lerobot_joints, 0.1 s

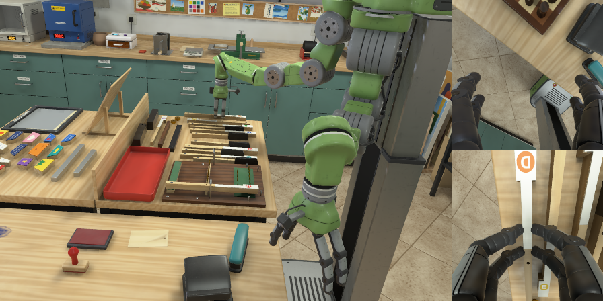R joints 39 14 46 35 141 117 11, 479 -524 38, 0 0 -100, -1 100 0, 7, tips 18 -11 146, 18 12 146, -18 12 146, -18 -12 146. L joints 65 -13 88 38 61 -149 123, 264 585 174, 0 0 -100, 60 -80 0, 126, tips 18 74 147, 18 -74 147, -18 -74 147, -18 74 147. Torso joints 746. Base. Camera 431 1143 677, 0 -90 -45, -100 -3 6
{"right_j1.pos": 39.4, "right_j2.pos": 14.5, "right_j3.pos": 46.2, "right_j4.pos": 34.7, "right_j5.pos": 140.8, "right_j6.pos": 117.1, "right_j7.pos": 10.9, "right_grip.pos": 6, "right_thumb_x.pos": 18.4, "right_thumb_y.pos": -11.5, "right_thumb_z.pos": 146.4, "right_index_x.pos": 18.4, "right_index_y.pos": 11.6, "right_index_z.pos": 146.4, "right_middle_x.pos": -18.4, "right_middle_y.pos": 11.5, "right_middle_z.pos": 146.0, "right_ring_x.pos": -18.4, "right_ring_y.pos": -11.7, "right_ring_z.pos": 145.9, "left_j1.pos": 64.8, "left_j2.pos": -12.7, "left_j3.pos": 87.5, "left_j4.pos": 38.3, "left_j5.pos": 61.3, "left_j6.pos": -149.4, "left_j7.pos": 123.1, "left_grip.pos": 100, "left_thumb_x.pos": 18.4, "left_thumb_y.pos": 74.0, "left_thumb_z.pos": 146.6, "left_index_x.pos": 18.4, "left_index_y.pos": -74.1, "left_index_z.pos": 146.5, "left_middle_x.pos": -18.4, "left_middle_y.pos": -74.1, "left_middle_z.pos": 146.5, "left_ring_x.pos": -18.4, "left_ring_y.pos": 74.1, "left_ring_z.pos": 146.5, "t1.pos": 745.5, "forward.pos": 0.0, "left.pos": 0.0, "turn_left.pos": 0.0}

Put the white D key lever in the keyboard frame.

{"right_j1.pos": 36.0, "right_j2.pos": 6.1, "right_j3.pos": 57.9, "right_j4.pos": 38.3, "right_j5.pos": 134.4, "right_j6.pos": 128.1, "right_j7.pos": 7.8, "right_grip.pos": 0, "right_thumb_x.pos": 18.4, "right_thumb_y.pos": 5.7, "right_thumb_z.pos": 138.0, "right_index_x.pos": 18.4, "right_index_y.pos": -12.5, "right_index_z.pos": 133.1, "right_middle_x.pos": -18.4, "right_middle_y.pos": -11.5, "right_middle_z.pos": 133.6, "right_ring_x.pos": -18.4, "right_ring_y.pos": 11.4, "right_ring_z.pos": 133.7, "left_j1.pos": 64.9, "left_j2.pos": -12.6, "left_j3.pos": 87.4, "left_j4.pos": 38.3, "left_j5.pos": 61.4, "left_j6.pos": -149.4, "left_j7.pos": 123.1, "left_grip.pos": 100, "left_thumb_x.pos": 18.4, "left_thumb_y.pos": 74.0, "left_thumb_z.pos": 146.6, "left_index_x.pos": 18.4, "left_index_y.pos": -74.1, "left_index_z.pos": 146.5, "left_middle_x.pos": -18.4, "left_middle_y.pos": -74.1, "left_middle_z.pos": 146.5, "left_ring_x.pos": -18.4, "left_ring_y.pos": 74.1, "left_ring_z.pos": 146.5, "t1.pos": 745.5, "forward.pos": 0.1, "left.pos": 0.2, "turn_left.pos": 0.0}
